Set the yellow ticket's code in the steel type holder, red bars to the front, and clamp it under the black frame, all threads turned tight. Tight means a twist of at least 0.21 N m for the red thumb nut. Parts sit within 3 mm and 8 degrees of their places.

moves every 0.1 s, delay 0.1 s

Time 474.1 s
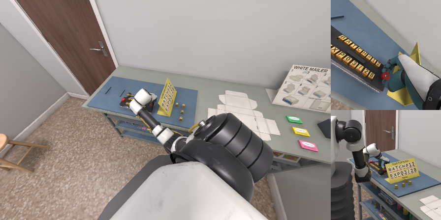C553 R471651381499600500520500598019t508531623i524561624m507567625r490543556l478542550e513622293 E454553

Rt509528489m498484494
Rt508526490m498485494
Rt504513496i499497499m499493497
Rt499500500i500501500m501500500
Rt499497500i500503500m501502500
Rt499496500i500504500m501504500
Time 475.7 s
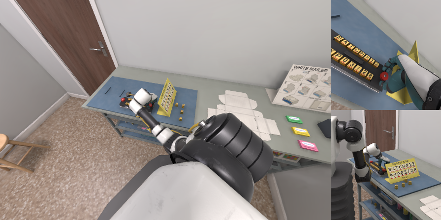C553 R471651381499600500522500598032t514523624i524570625m507570625r490541563l478539558e512621293 E454553

R500493499i500504500r500500502
R500486498
R498474493500497499500r500499501
R496462485500493499500r500499501
R492452469500486500500
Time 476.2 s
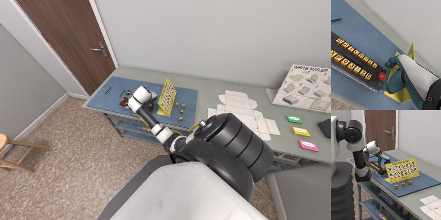C553 R471647380500600500521500598039t515520624i524574625m506574625r490541565l479539560e511621293 E454553

R489449456500480500500
R487455447500476500500
R486465448500476499500
R489479459500481499500
R493489474500488500500
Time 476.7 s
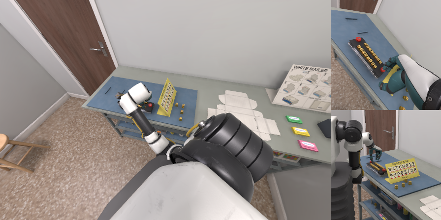C553 R466625359500600500486500599039t515520624i524574625m506574625r490540566l479539560e505623282 E454553

R497496488500494500500
R498498495
R499499498
hold
hold
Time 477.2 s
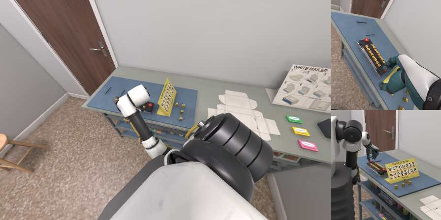C553 R465623355500600501479500598039t515520624i524574625m506574625r490540566l479539560e501623276 E454553

hold
hold
hold
hold
hold
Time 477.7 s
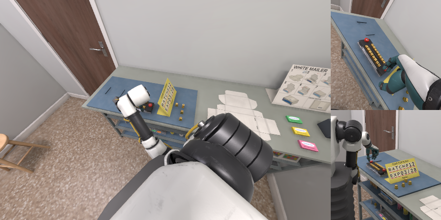C553 R465623355500600500479500598039t515520624i524574625m506574625r490540566l479539560e501623276 E454553

hold
hold
hold
hold
hold
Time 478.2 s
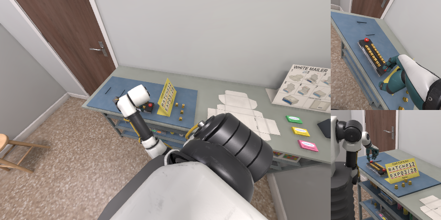C553 R465623355500600500479500598039t515520624i524574625m506574625r490540566l479539560e501623276 E454553

done
